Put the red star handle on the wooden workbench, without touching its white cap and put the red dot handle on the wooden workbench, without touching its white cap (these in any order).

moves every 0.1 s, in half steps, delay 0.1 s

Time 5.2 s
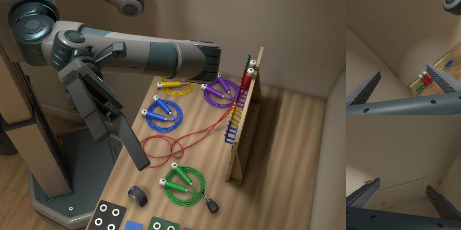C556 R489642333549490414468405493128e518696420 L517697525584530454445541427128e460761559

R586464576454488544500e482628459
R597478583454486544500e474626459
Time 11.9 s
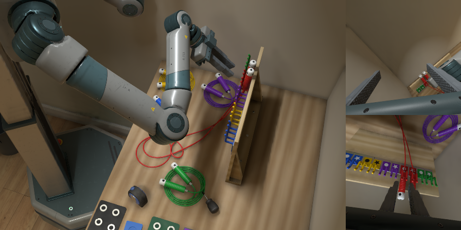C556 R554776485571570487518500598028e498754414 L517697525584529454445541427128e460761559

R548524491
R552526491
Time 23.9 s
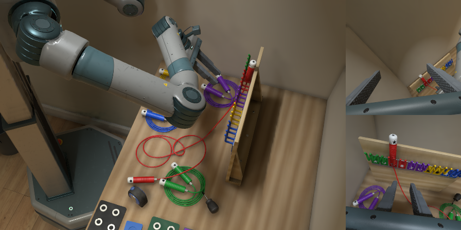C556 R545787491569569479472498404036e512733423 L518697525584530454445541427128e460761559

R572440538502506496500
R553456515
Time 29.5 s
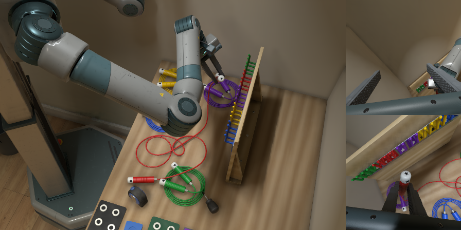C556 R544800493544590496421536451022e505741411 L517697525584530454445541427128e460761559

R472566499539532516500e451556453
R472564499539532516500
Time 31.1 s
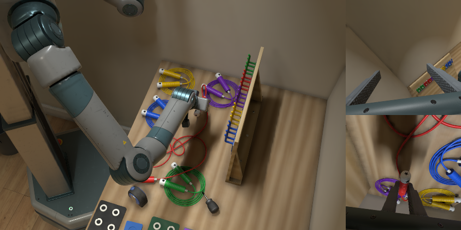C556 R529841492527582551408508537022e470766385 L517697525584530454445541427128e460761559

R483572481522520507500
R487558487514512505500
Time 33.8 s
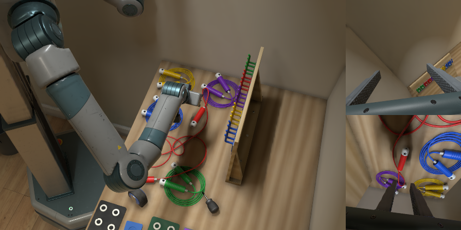C556 R522825490528582550407510536036e469761379 L517697525584529454445541427128e460761559

hold
hold
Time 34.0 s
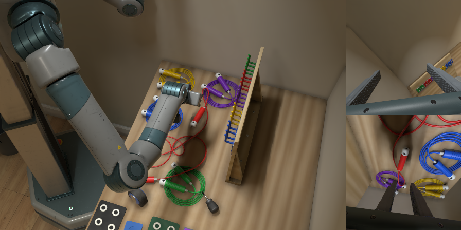C556 R522825490528582550407510536036e469761379 L517697525584529454445541427128e460761559

hold
hold
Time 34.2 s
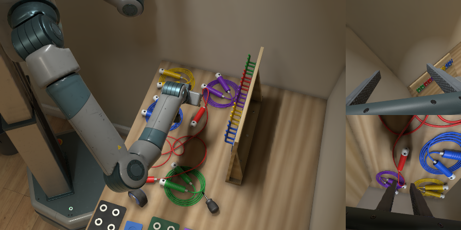C556 R522825490528582550407510536036e469761379 L517697525584529454445541427128e460761559

hold
hold
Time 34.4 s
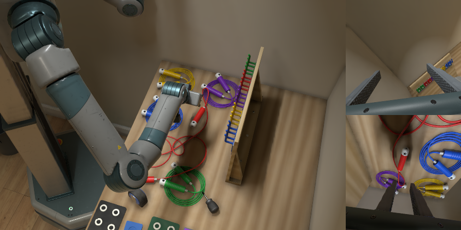C556 R522825490528582550407510536036e469761379 L517697525584529454445541427128e460761559

done
